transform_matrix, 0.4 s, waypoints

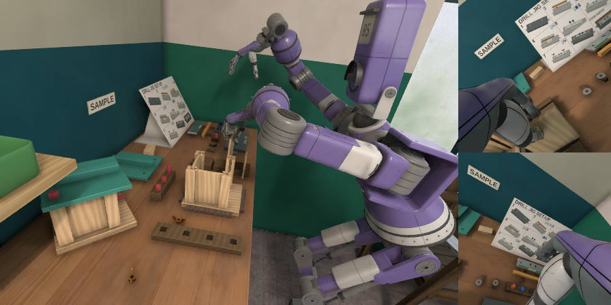R 527 -304 365, 0 0 -100, 97 -26 0, 96, tips 15 -12 123, 21 106 124, 4 106 125, -13 107 122. L 528 -105 146, 6 0 -100, -100 6 -6, 3, tips 15 -37 124, 24 -55 126, 6 -56 125, -10 -40 59. Base. Camera 472 753 516, 6 -89 -45, -99 -12 11
right matrix: 0.260 0.966 0.000 0.527 0.966 -0.260 0.002 -0.304 0.002 0.000 -1.000 0.365; gripper: 0.096; thumb: 0.015 -0.012 0.123; index: 0.021 0.106 0.124; middle: 0.004 0.106 0.125; ring: -0.013 0.107 0.122
left matrix: -0.058 -0.996 0.064 0.528 -0.998 0.058 0.002 -0.105 -0.005 -0.063 -0.998 0.146; gripper: 0.003; thumb: 0.015 -0.037 0.124; index: 0.024 -0.055 0.126; middle: 0.006 -0.056 0.125; ring: -0.010 -0.040 0.059
base: 0.000 0.000 0.000

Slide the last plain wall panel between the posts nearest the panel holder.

right matrix: 0.260 0.966 0.000 0.528 0.966 -0.260 0.002 -0.303 0.002 0.000 -1.000 0.366
left matrix: -0.343 -0.937 0.068 0.529 -0.939 0.344 -0.004 -0.089 -0.020 -0.065 -0.998 0.192; gripper: 0.000; thumb: 0.017 -0.056 0.117; index: 0.022 -0.045 0.122; middle: 0.006 -0.048 0.121; ring: -0.010 -0.041 0.057
